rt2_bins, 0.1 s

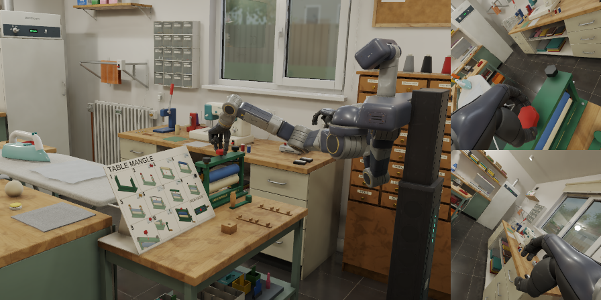R 461 -420 281, 55 -20 -81, 76 -28 58, 40, tips 15 19 124, 24 74 125, 6 74 125, -10 41 66, -22 39 59. L 659 100 219, -1 0 -100, -89 46 0, 38, tips 15 -20 124, 24 -73 125, 6 -73 125, -10 -40 62, -21 -39 56. Base. Camera -434 1604 644, 57 -79 -22, -81 -59 3

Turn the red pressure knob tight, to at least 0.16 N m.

0 128 128 128 128 128 128 150 128 128 128 128 128 128 128 128 128 128 128 128 128 128 128 128 128 128 128 128 96 193 128 128 128 128 128 128 128 128 128 128 128 127 128 128 127 128 128 128
